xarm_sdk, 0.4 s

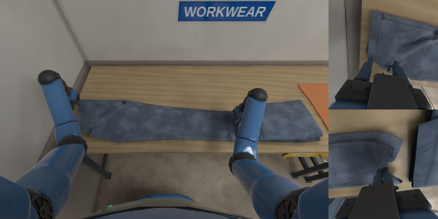R 537 -409 865, 0 2 -100, 0 -100 -2, 9. L 586 476 942, 8 0 -100, 0 -100 0, 57. Base. Head 0 55. Camera 103 0 1605, 57 0 -82, 0 -100 0
right.set_servo_cartesian([536.9, -409.4, 865.2, -178.8, 0.1, -0.3])
right.set_gripper_position(78)
left.set_servo_cartesian([586.0, 475.8, 941.6, -180.0, -4.9, -0.1])
left.set_gripper_position(513)
base.move(0.0, 0.0, 0.0)
head.move(0.0, 54.9)

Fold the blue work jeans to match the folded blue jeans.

right.set_servo_cartesian([537.6, -402.8, 872.4, -179.6, 0.6, 0.3])
right.set_gripper_position(62)
left.set_servo_cartesian([585.9, 475.9, 941.5, -180.0, -4.9, -0.1])
base.move(0.1, 0.0, 0.0)
head.move(0.1, 54.9)
